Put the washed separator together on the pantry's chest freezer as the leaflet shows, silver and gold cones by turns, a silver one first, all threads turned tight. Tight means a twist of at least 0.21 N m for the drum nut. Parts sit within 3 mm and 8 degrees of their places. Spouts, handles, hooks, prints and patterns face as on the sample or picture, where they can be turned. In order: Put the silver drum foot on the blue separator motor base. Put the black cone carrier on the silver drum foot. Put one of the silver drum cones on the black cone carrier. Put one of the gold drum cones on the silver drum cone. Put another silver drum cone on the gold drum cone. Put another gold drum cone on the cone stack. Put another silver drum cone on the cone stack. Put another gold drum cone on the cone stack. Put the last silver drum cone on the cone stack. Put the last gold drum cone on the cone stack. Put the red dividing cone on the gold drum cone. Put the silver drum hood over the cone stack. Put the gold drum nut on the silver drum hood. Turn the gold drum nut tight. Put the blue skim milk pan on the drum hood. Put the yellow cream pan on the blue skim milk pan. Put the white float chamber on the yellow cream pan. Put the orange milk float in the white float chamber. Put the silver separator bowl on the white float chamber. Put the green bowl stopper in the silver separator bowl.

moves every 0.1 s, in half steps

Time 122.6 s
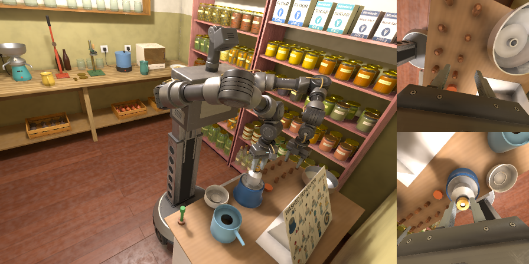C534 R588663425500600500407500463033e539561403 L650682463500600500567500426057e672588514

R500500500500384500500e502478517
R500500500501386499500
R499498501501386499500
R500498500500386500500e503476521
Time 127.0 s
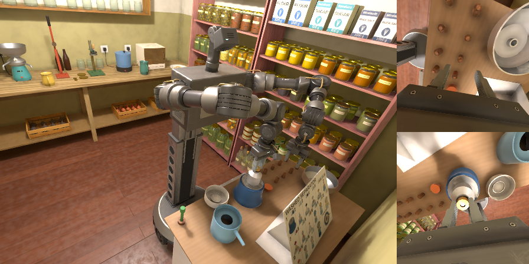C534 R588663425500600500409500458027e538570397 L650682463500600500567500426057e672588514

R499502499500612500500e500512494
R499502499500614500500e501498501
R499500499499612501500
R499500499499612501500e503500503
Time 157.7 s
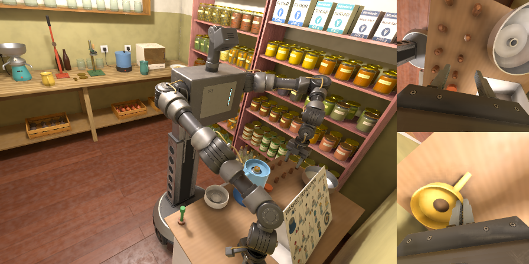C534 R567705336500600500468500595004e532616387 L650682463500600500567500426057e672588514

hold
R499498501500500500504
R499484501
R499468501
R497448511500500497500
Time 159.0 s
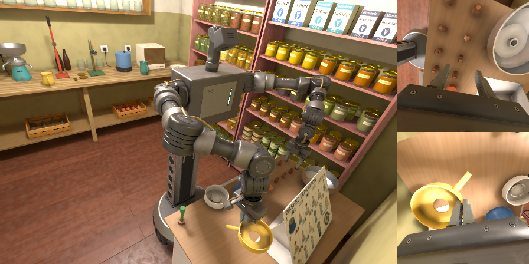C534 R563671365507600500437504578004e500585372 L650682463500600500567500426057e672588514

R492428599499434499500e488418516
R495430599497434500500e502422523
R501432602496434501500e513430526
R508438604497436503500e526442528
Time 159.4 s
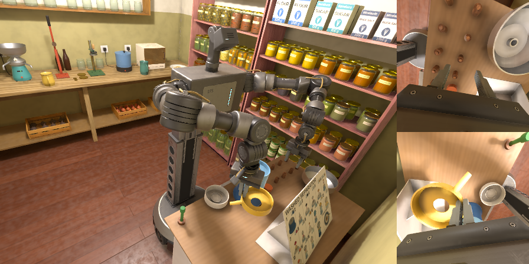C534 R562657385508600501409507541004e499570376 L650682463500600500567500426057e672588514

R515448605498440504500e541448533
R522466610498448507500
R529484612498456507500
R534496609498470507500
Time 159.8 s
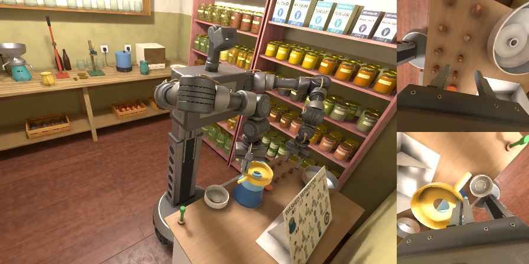C534 R567649407504600501400504504004e510561383 L650682463500600500567500426057e672588513

R538504601500484506500
R530506578
R521506553500500503500
R510502526
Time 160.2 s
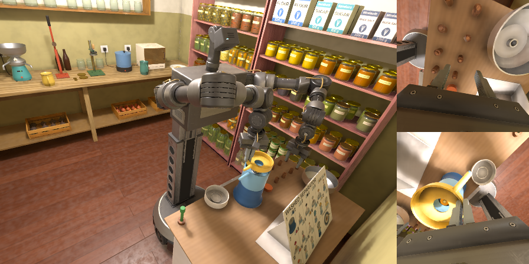C534 R573650424500600500400500497004e524560391 L650682463500600500567500426057e672588514

hold
hold
hold
R500500500
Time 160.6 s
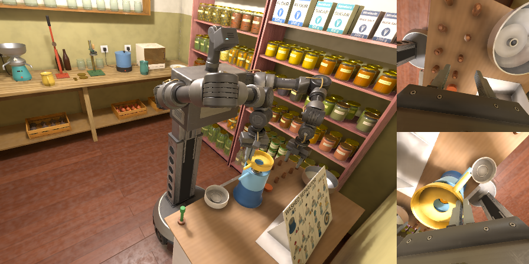C534 R574650425500600500400500498004e526560392 L650682463500600500567500426057e672588514

R501502501
R503508500499498499500
R503518500
R501528499
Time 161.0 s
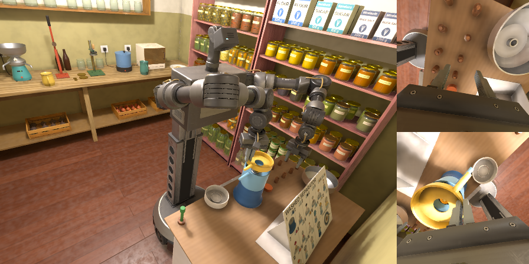C534 R574652425500600500400500497004e526562392 L650682463500600500567500426057e672588514

R500532500
R500530500e507516496
R500522500e504508499
hold
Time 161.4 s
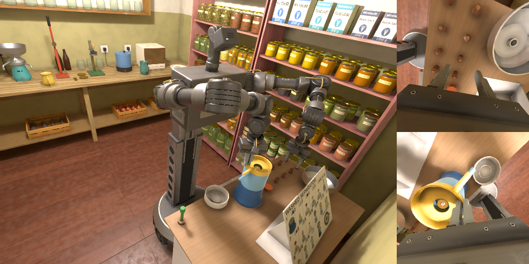C534 R574658425500600500400500497004e528565391 L650682463500600500567500426057e672588514

R499502501
hold
hold
R500502500500500500512
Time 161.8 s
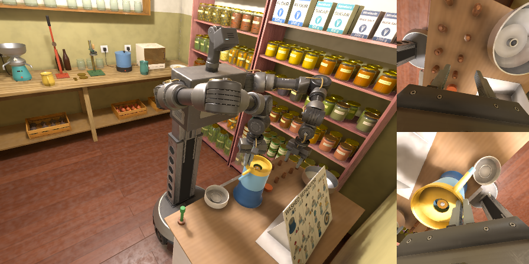C534 R574658425501600500400501497004e528565391 L650682463500600500567500426057e672588514

hold
hold
hold
R500496500
R500476500
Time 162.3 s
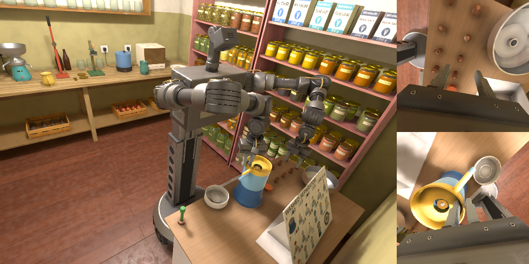C534 R574658425501600500400501497016e528565391 L650682463500600500567500426057e672588514

R494456500
R473458494
R445478487
R424512482
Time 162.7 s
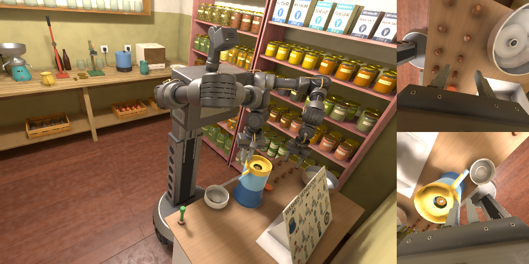C534 R569651424501600499400501497016e522560389 L650682463500600500567500426057e672588514

R413540479
R412560477
R419568479501500501500e452542459
R424574482e461554463
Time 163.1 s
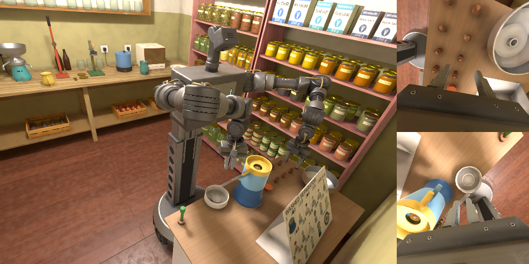C534 R552662419501600500400501497016e511568381 L650682463500600500567500426057e672588514

R427578485e465564464
R433584485e466572466
R441588486
R452588489
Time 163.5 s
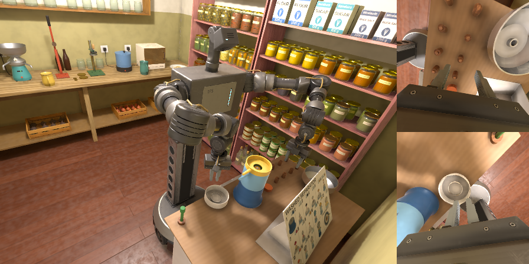C534 R538679416501600500400501497016e504582374 L650682463500600500567500426057e672588514

R466584493
R480568496
R492548500
R497524500
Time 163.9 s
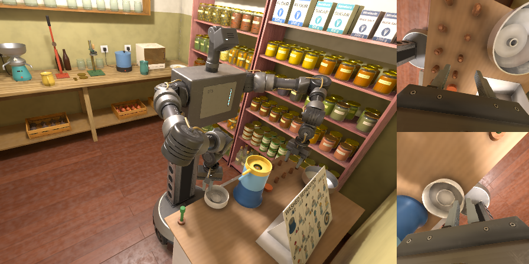C534 R533693415500600500400500497016e502596371 L650682463500600500567500426057e672588514

hold
R500500500
hold
hold
R500520500
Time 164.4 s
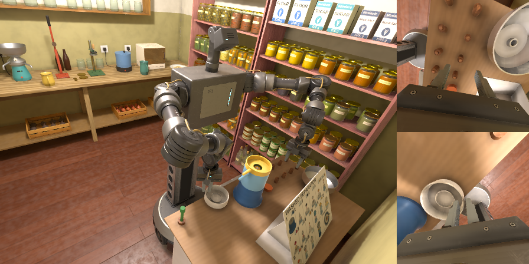C534 R533695415500600500400500497016e502598371 L650682463500600500567500426057e672588514

R497540500
R497546500
R499538499
R500522500e504512502
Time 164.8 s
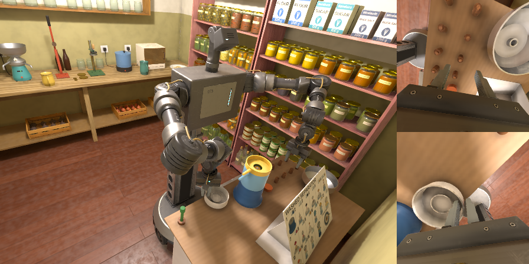C534 R532703415500600500400500497016e501605371 L650682463500600500567500426057e672588514

R499508501500500500500e504500502
hold
R500500500500500500494
hold
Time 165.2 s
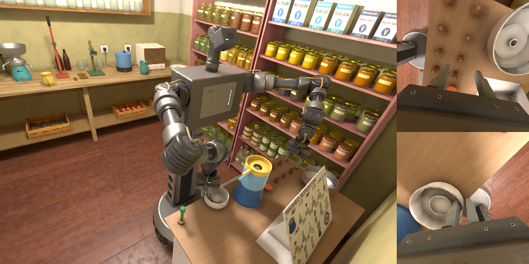C534 R532704415500600500400500497016e502605371 L650682463500600500567500426057e672588514

R500500500500500500494
R499500501500500500497
hold
R500500500500500500497
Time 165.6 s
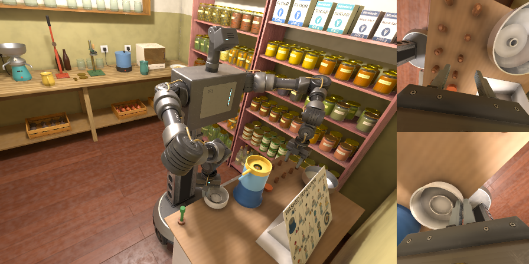C534 R532704415500600500400500497005e502605371 L650682463500600500567500426057e672588514

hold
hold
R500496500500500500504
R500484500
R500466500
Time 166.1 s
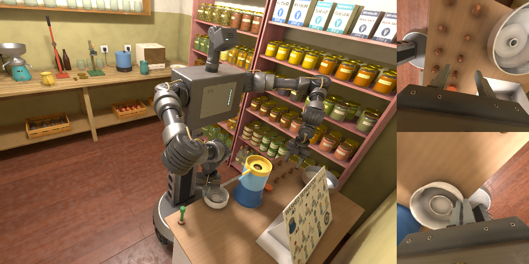C534 R532703415500600500400500497004e502604371 L650682463500600500567500426057e672588514

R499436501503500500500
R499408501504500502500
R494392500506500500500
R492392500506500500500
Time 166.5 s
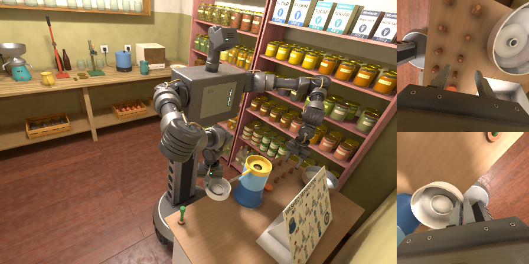C534 R532686415500600502400500497006e498590371 L650682463500600500567500426057e672588514

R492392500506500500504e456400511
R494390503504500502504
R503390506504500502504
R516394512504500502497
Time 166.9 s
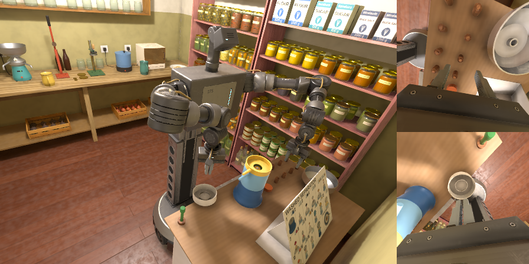C534 R531663415500600505400500497005e490570374 L650682463500600500567500426057e672588514

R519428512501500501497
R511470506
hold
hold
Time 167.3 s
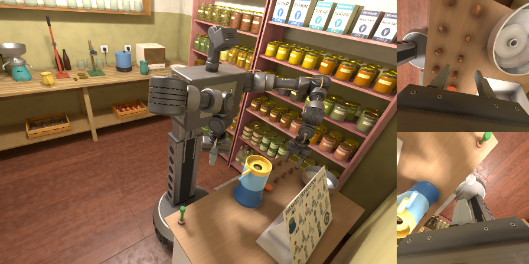C534 R533654417499600505400499497000e489562377 L650682463500600500567500426057e672588514

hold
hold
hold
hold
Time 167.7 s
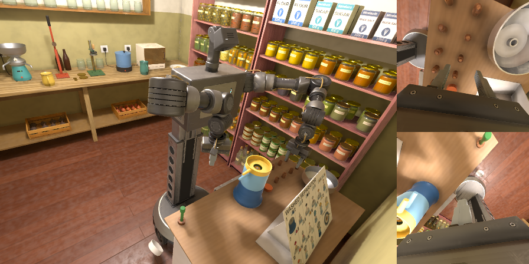C534 R533654417499600506400499497000e489562377 L650682463500600500567500426057e672588514

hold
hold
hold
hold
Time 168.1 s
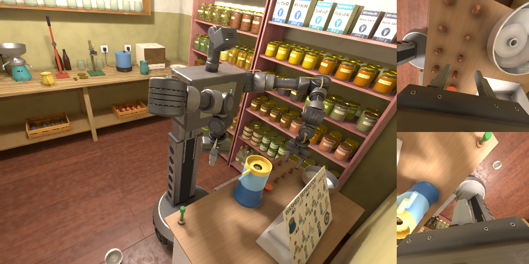C534 R533654417499600506400499497000e489562377 L650682463500600500567500426057e672588514

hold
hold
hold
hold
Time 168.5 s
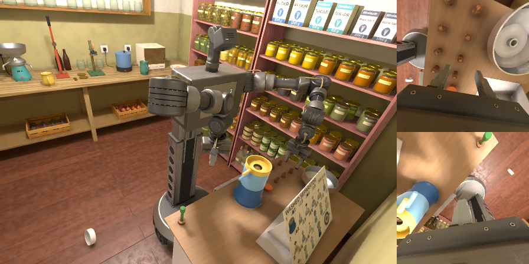C534 R533654417499600506400499497000e489562377 L650682463500600500567500426057e672588514

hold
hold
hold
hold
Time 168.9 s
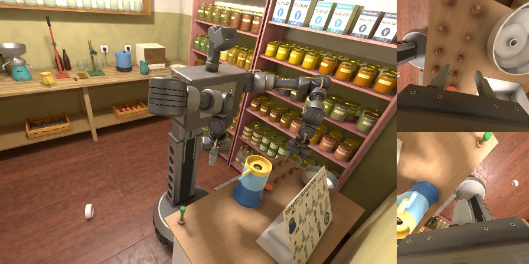C534 R533654417499600506400499497000e489562377 L650682463500600500567500426057e672588514

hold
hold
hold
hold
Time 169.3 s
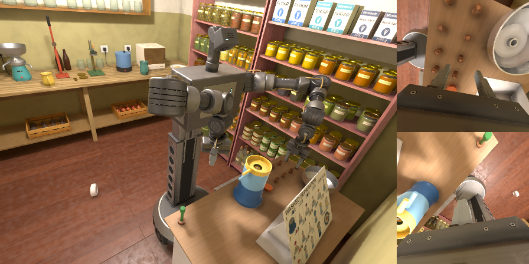C534 R533654417499600506400499497000e489562377 L650682463500600500567500426057e672588514

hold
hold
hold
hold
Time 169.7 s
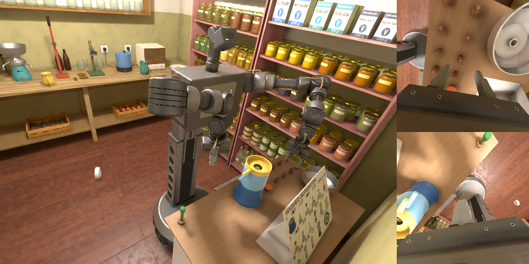C534 R533654417499600506400499497000e489562377 L650682463500600500567500426057e672588514

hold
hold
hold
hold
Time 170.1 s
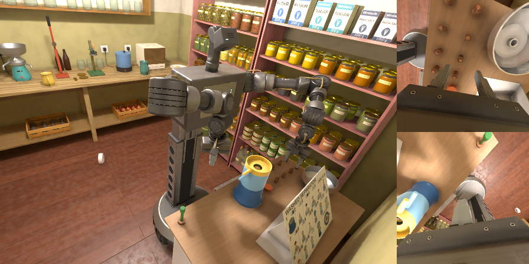C534 R533654417499600506400499497000e489562377 L650682463500600500567500426057e672588514

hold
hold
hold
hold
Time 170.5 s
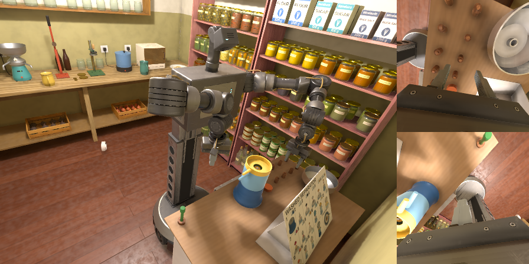C534 R533654417499600506400499497000e489562377 L650682463500600500567500426057e672588514

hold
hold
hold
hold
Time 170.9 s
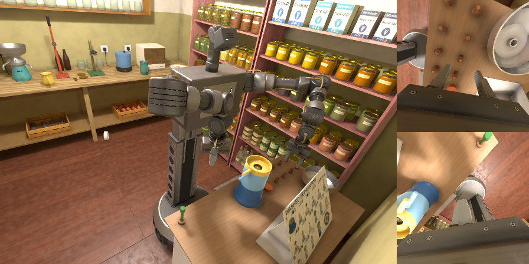C534 R533654417499600506400499497000e489562377 L650682463500600500567500426057e672588514

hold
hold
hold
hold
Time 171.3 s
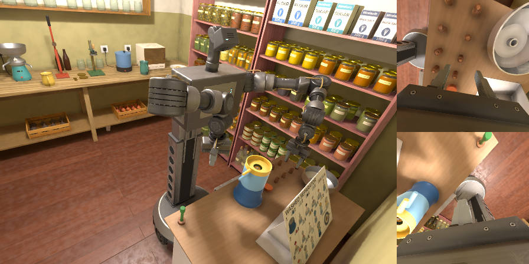C534 R533654417499600506400499497000e489562377 L650682463500600500567500426057e672588514

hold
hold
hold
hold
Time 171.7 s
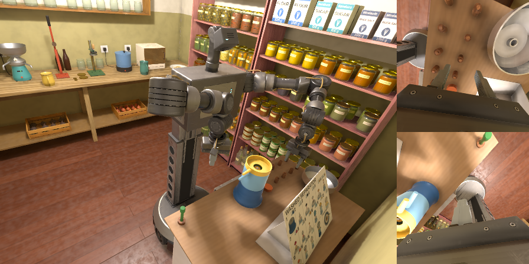C534 R533654417499600506400499497000e489562377 L650682463500600500567500426057e672588514

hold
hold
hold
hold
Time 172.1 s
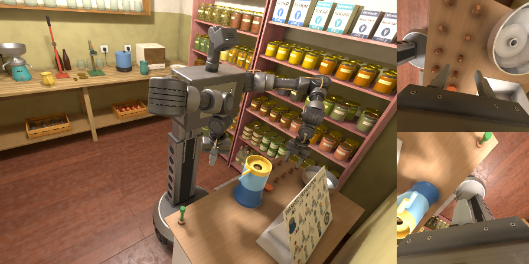C534 R533654417499600506400499497000e489562377 L650682463500600500567500426057e672588514

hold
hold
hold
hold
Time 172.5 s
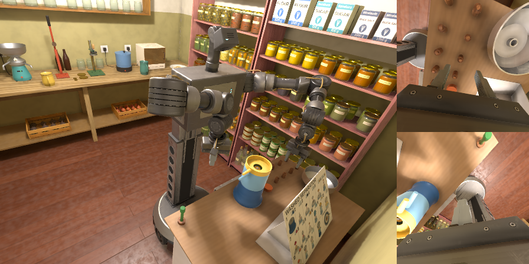C534 R533654417499600506400499497000e489562377 L650682463500600500567500426057e672588514

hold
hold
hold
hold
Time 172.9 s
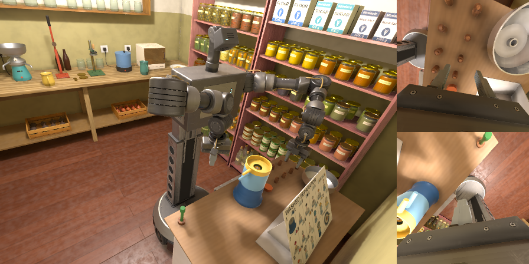C534 R533654417499600506400499497000e489562377 L650682463500600500567500426057e672588514

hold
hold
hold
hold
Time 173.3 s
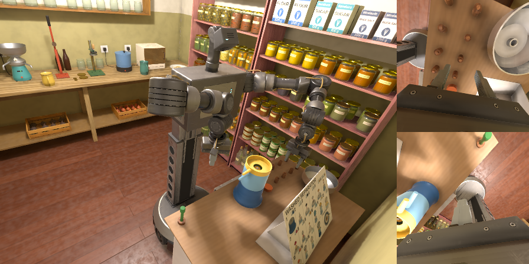C534 R533654417499600506400499497000e489562377 L650682463500600500567500426057e672588514

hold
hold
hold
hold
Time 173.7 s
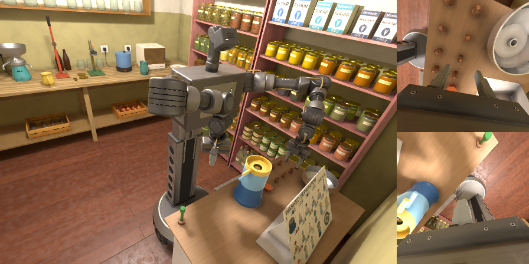C534 R533654417499600506400499497000e489562377 L650682463500600500567500426057e672588514

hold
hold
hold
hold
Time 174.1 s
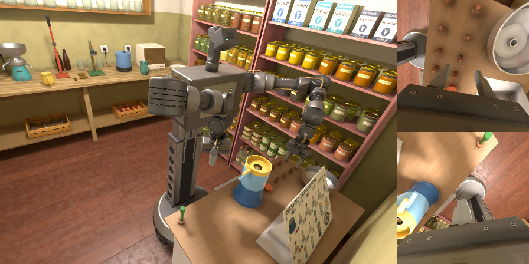C534 R533654417499600506400499497000e489562377 L650682463500600500567500426057e672588514

R500500500500540503516
R500500500498582504500
R500500500500600506500
R499498501500596506500e498490504
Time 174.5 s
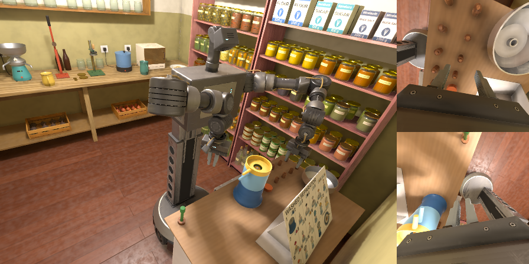C534 R533654417499600506409497541016e489562377 L650682463500600500567500426057e672588514

R499498501500562503500
R500500500499524501500
hold
R500500500
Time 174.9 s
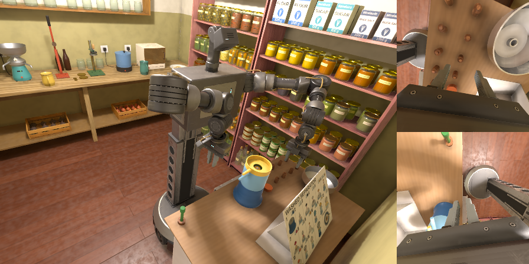C534 R533654417499600505424496565016e489561377 L650682463500600500567500426057e672588514

hold
B498500500
B490500500
B479500499
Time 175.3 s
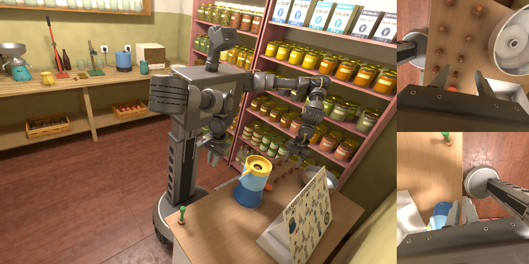C534 R534654417499600506423495564016e490561379 L650683465500600501567501426057e671588516

B469500495
B459501490
B450501490
B444502492
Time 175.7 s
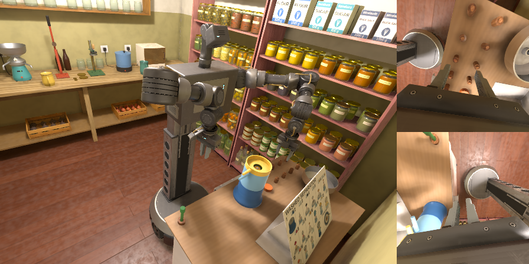C534 R523654431499600505423496563016e480561392 L640682479500600500568500426057e661588530

B439502494
B435502495
B432502497
B433502498
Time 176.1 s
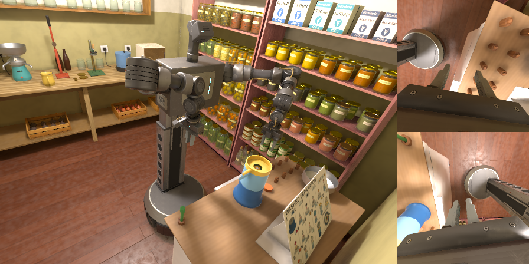C534 R506654453499600505424496564016e461561414 L622682500500600500567500426057e644588550

B435502500
B439501501
B443501502
B451501501
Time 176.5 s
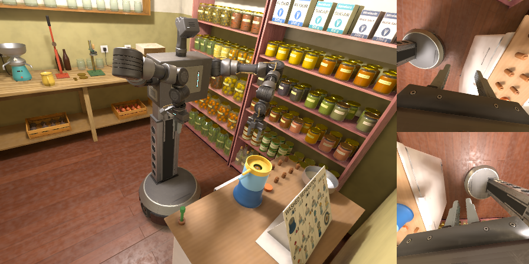C534 R489654475499600505424496565016e445561436 L606682521500600500567500425057e628588571

B459501501
B468501502
B479501502
B490501502
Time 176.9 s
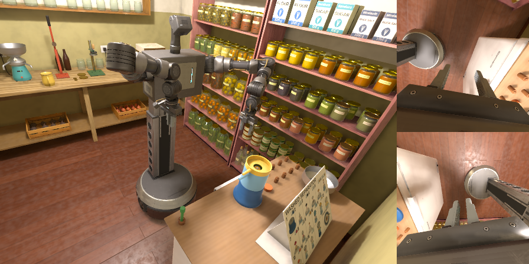C534 R480653487499600505424496565016e437561447 L597682533500600500567500425057e620588583

B497501503
B499501505
B498501509
B496501513
